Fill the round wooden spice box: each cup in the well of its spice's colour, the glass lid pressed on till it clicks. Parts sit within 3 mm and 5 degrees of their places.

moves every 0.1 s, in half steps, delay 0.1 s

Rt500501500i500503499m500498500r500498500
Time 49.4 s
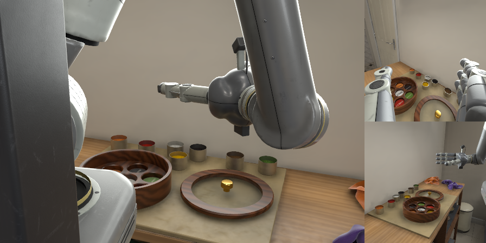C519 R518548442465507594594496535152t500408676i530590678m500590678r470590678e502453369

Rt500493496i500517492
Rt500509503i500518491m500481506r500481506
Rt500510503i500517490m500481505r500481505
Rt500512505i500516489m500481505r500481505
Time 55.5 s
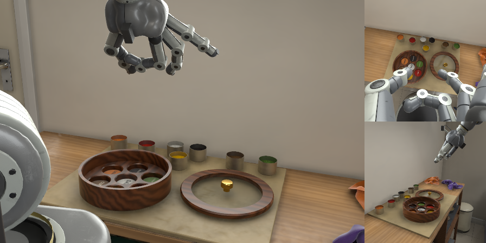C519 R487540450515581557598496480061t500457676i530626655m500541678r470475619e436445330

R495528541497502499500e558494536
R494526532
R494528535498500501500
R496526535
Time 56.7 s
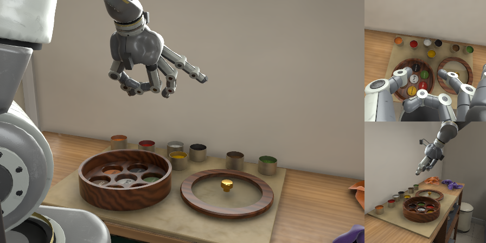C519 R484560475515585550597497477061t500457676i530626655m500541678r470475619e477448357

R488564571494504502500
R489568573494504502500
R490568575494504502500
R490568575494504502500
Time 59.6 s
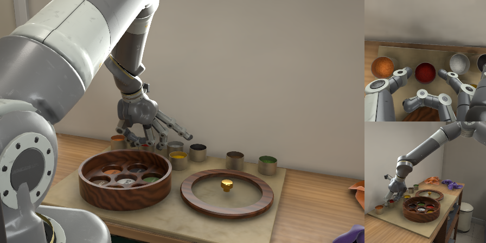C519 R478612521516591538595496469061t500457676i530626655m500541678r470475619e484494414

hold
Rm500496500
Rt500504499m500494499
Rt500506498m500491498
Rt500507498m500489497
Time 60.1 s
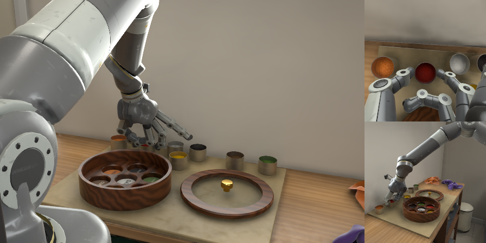C519 R478612521516591538595496470049t500463676i530626655m500535679r470475619e484494414

Rt500509498m500487497
Rt500509498m500486496
Rt500510498m500484496
hold
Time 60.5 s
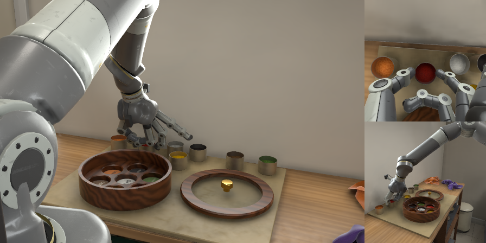C519 R478612521516591538595496470047t500464676i530626655m500534678r470475619e484494414

hold
R499486498
R500468496
R501446483500490500500e521466470
R503434467500480500500
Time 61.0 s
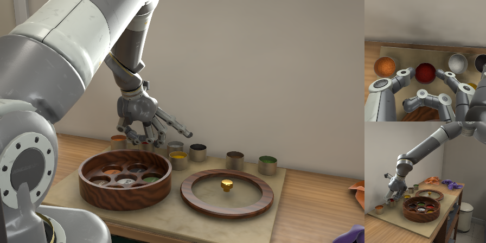C519 R478609520516591538595496470046t500465676i530626655m500534678r470475619e484492412

R507436448500472500500
R505446433498466501500
R504462424498464501500
R506474423498464501500e553464431
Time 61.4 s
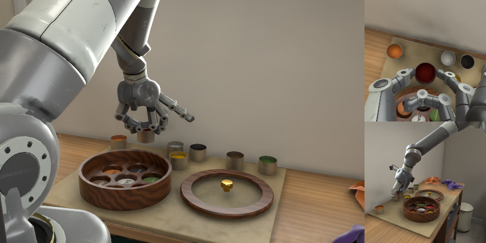C519 R479595510508591540599496489046t500465676i530626655m500534678r470475619e492480400

R506484423498464501500e557474433
R506492423499464503500e557482436
R506498423499464503500e557490436
R506502423498464501500e558500438
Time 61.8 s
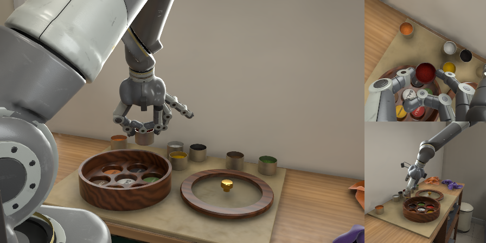C519 R480591493497591541598496517046t500465676i530626655m500534678r470475619e503473385

R506504423498464501500
R505508421498464501500
R505512419498464501500
R504514420498464501500
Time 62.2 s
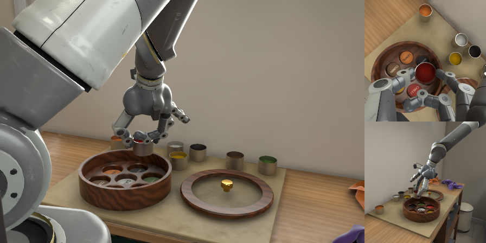C519 R481592475486591539590495543046t500465676i530626655m500534678r470475619e514472371

R504514427498470504500e555524444
R504514439498478504500e544524453
R502512458498486501500e527516469
R499508477498492501500e515510483
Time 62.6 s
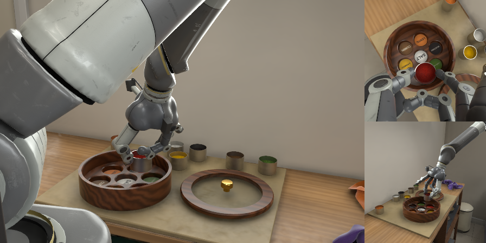C519 R481595459477591534578496562046t500465676i530626655m500534678r470475619e524475359

R498504489498496501500e507506493
R501502497
hold
hold
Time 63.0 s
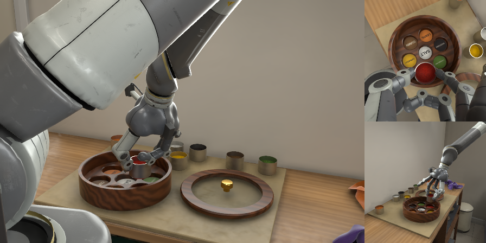C519 R481596456476591533576497565046t500465676i530626655m500534678r470475619e526477357

R500508500
R501516502
R501524502
R501530502
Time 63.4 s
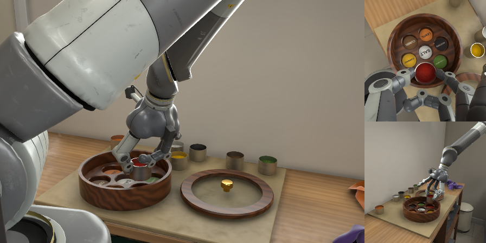C519 R481598456476591533576497565046t500465676i530626655m500534678r470475619e526477358

R500530500
R500526500
R500522500
R500518500
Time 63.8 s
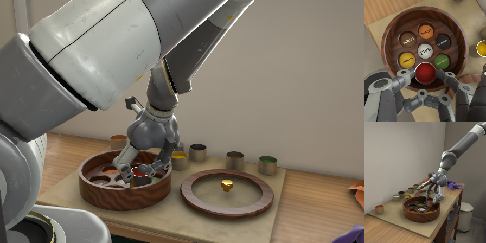C519 R482604456476591533576497565046t500465676i530626655m500534678r470475619e526480362

R500514500
R500512500
R500508500
R500506500
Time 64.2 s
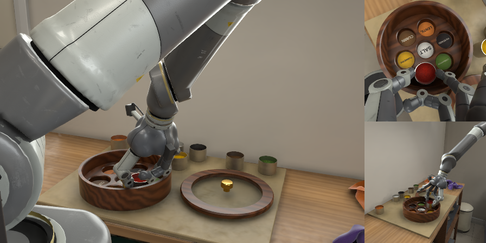C519 R481608456476591533576497565046t500465676i530626655m500534678r470475619e526481364

hold
hold
hold
Rt500487500m500510500
Rt500480499m500512500
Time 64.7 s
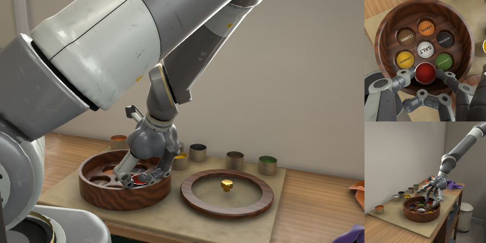C519 R482609456476591533576497565046t500465676i530626655m500534678r470475619e526481365

Rt500479499m500513500
Rt500490499m500507500
Rt500503500m500499500
Rt500509501m500495500
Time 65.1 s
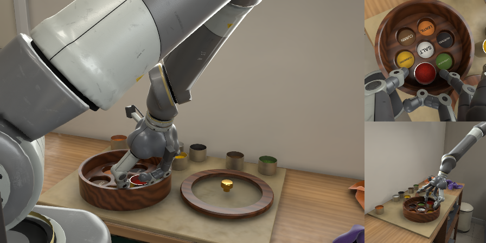C519 R481609456476591533576497565076t500447675i530626655m500546678r470475619e526481365

Rt500509501
Rt500507500
hold
Rt500502500
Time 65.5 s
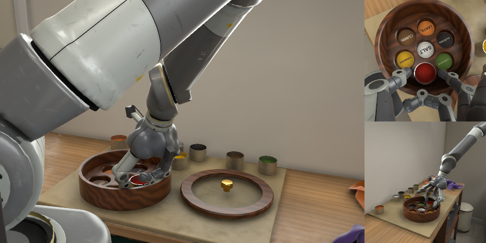C519 R482609456476591533576497565063t500455676i530626655m500541678r470475619e526481365

hold
hold
R499486498
R501470502
R510456515500504500500e501490483
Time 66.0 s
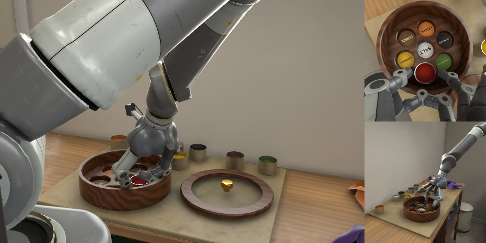C519 R481607456476591533576497565061t500457676i530626655m500541678r470475619e526480364

R517450534500512500500e495490492
R522462550500522500500e481486512
R523476559500530500500e471484530
R526486559500534500500e465482539
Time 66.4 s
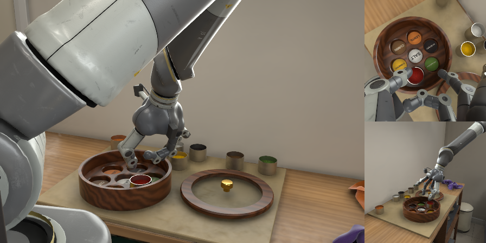C519 R486598465480591536584497555061t500457676i530626655m500541678r470475619e524477363

R526492557502536499500e462484541
R525494555502536499500
R524496556502536499500
R524500556501536497500
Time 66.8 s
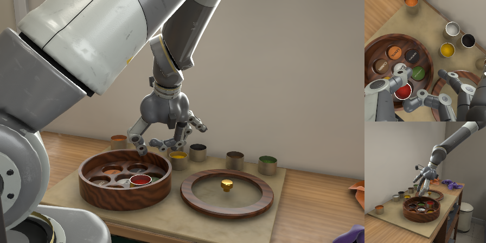C519 R492596478490591540595497530061t500457676i530626655m500541678r470475619e517475371

R525502555501534497500
R525504558502534499500
R526508557502534499500
R525512555499532498500e470518550
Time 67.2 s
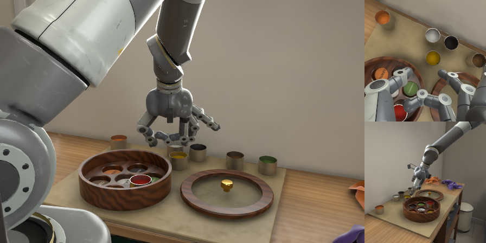C519 R497597491501591541600497503061t500457676i530626655m500541678r470475619e508475382

R521516548499528498500e478524544
R516516533501518497500
R509512518502510499500
R503506508502504499500
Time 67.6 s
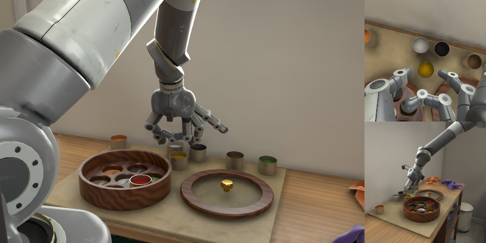C519 R502600500509592539599497486061t500457676i530626655m500541678r470475619e503479392

hold
hold
hold
R502510499
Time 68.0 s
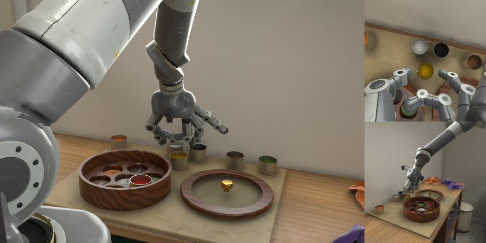C519 R502600501509591540599497485061t500457676i530626655m500541678r470475619e503480393

R502522499
R502532499
R502536499
R502532499
